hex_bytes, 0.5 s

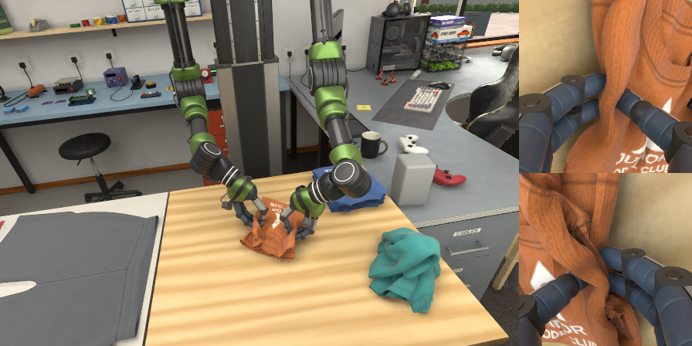R -55 604 663, 27 95 -12, -87 30 39, 3, tips 0 -16 146, 12 4 147, -12 5 147. L 56 602 612, -29 95 7, -92 -30 24, 5, tips 0 14 146, 12 -7 147, -12 -8 147. Base. Camera 632, -4 55 84, 100 7 0

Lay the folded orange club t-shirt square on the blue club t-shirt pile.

8057CB72D7BA809800FFF80080080080080080080080080080283872883F7F87FCFFF800800800800800800800800800800800800
